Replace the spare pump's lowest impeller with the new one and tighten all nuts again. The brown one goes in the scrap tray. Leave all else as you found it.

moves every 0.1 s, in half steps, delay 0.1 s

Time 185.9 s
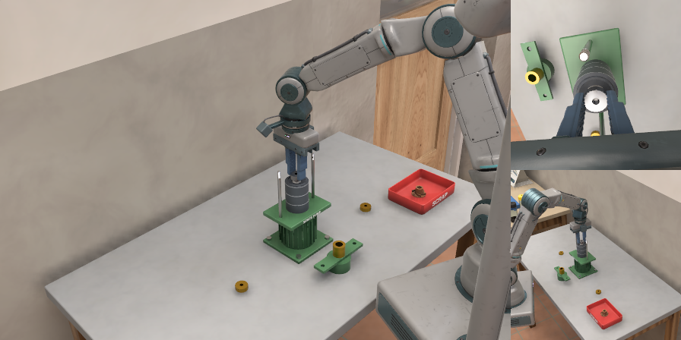C531 R514684554500600500447500585025e586588521

R500506500500620500500
R500506500500622500500
R500508500500622500500
R500508500500620500500
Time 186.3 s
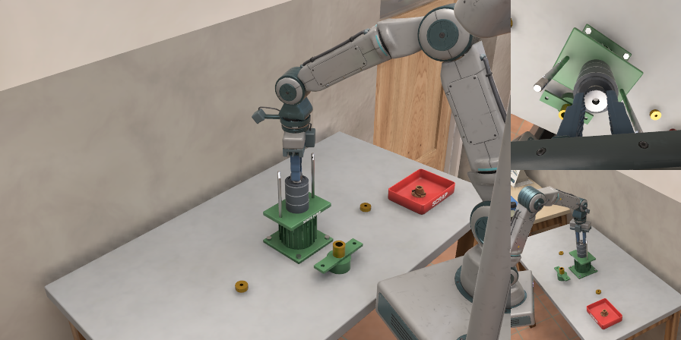C531 R514684554500600500529500596025e583587516

R500508500500620500500
R500508500500622500500
R500508500500622500500
R500508500500622500500
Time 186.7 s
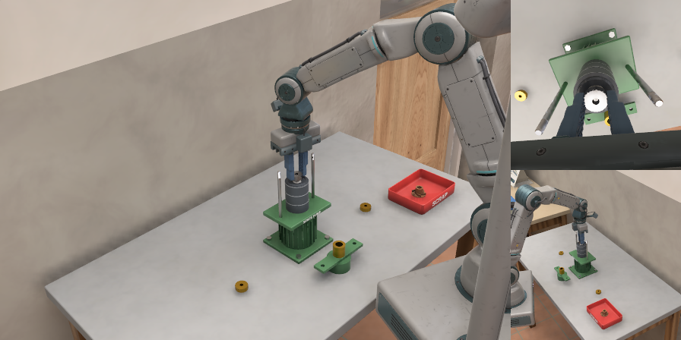C531 R514684554500600500591500542025e580586512

R500508500500620500500
R500508500500620500500e490502491
R500508500500620500500
R500508500500622500500
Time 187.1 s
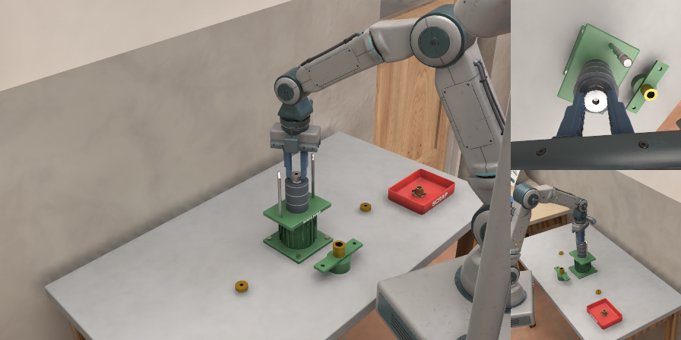C531 R514684554500600500592500460025e578586509

R500508500500622500500
R500508500500620500500
R500506500500620500500
R500506500500622500500
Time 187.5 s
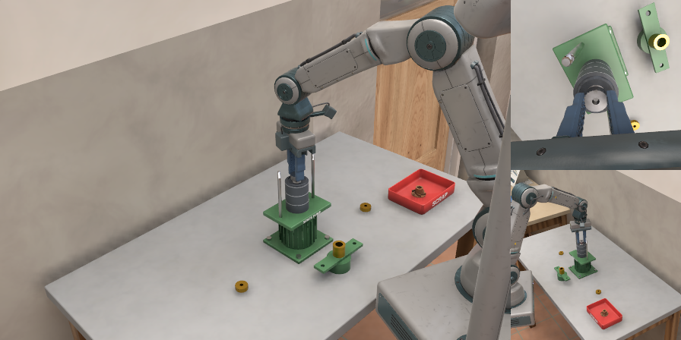C531 R514684554500600500531500405025e576586506

R500504500500614500500
R500504500500574500500
hold
R500504500500506500500
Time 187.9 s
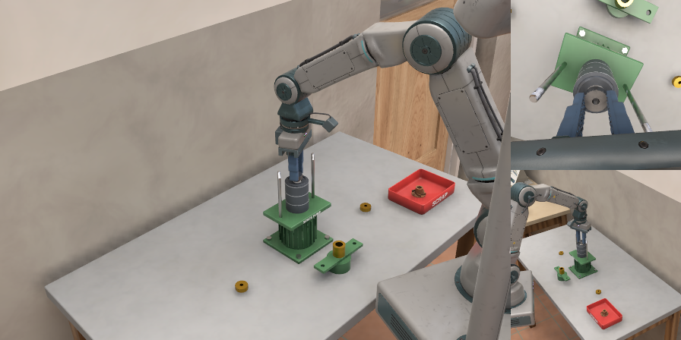C531 R514684554500600500460500408025e574586503

hold
R500504500500500500510
hold
hold
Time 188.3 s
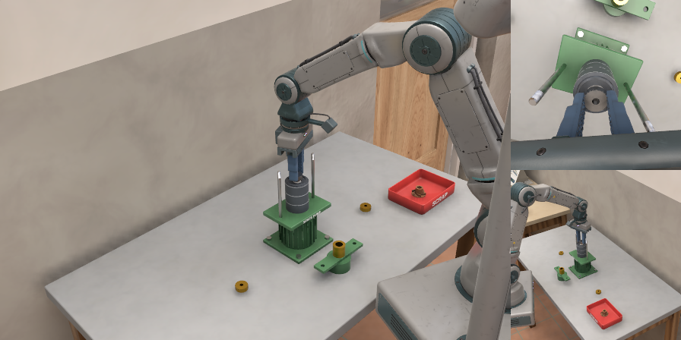C531 R514684554500600500458500409027e574586503

hold
R501500498500494500500
R500500500500454500500
R500500500500408500500
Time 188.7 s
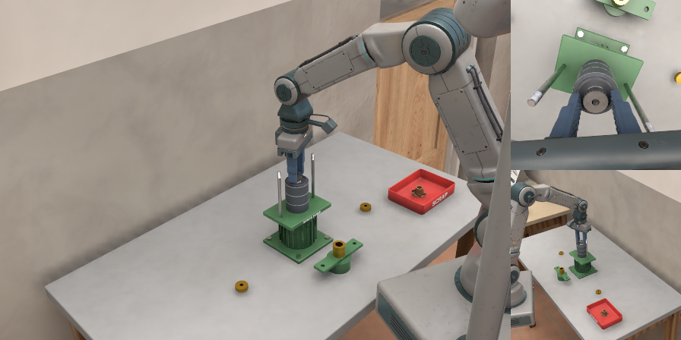C531 R514685554500600500459500409035e574586503

R501498502500384500500
R502498501500380500500
R500500500499380502500
R500500500500380500500
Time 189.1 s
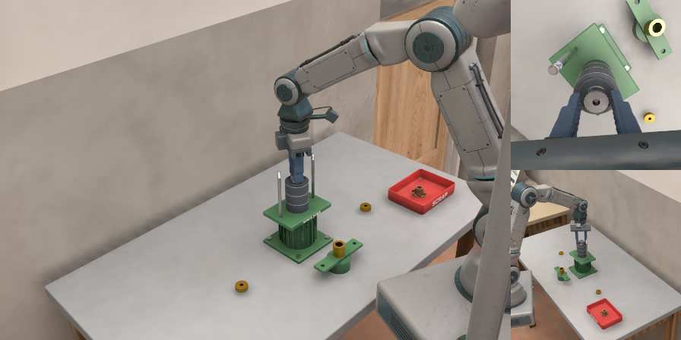C531 R514685554500600500530500405035e576586506

R500500500500380500500
R500500500500378500500
R500500500500378500500
R502500501500380500500
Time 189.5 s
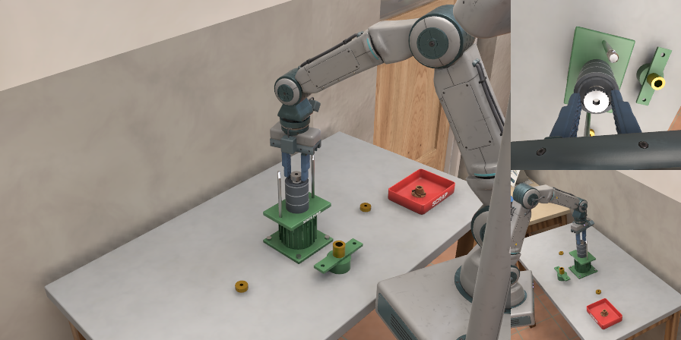C531 R514685554500600500592500460035e578586509

R500500500500380500500
R502500501500380500500
R500500500500378500500
R500500500500378500500
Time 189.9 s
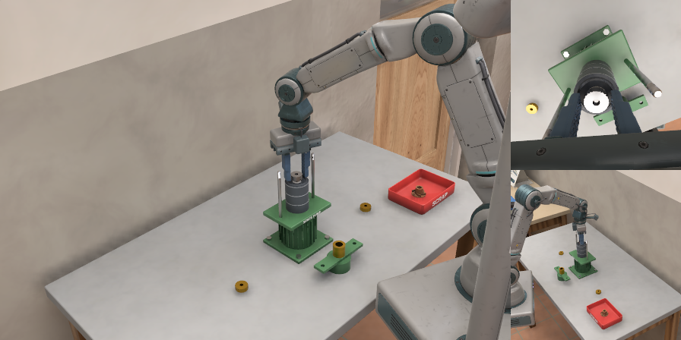C531 R514685554500600500590500543035e581587512

R500500500500380500500
R500500500500380500500e515506527
R502500501500380500500
R501500502500380500500
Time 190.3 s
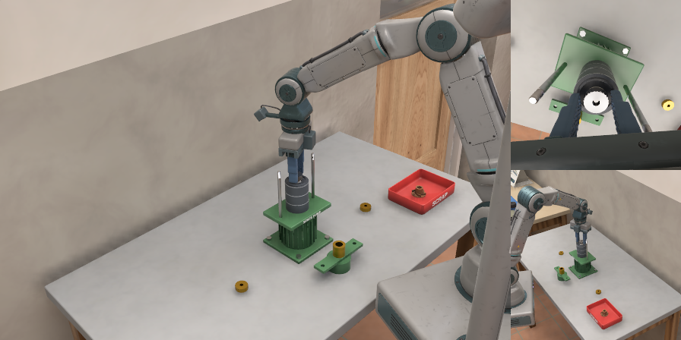C531 R514685554500600500526500596035e583587517

R500500500500380500500
R498500499500378500500
R500500500500378500500
R502498501500388500465
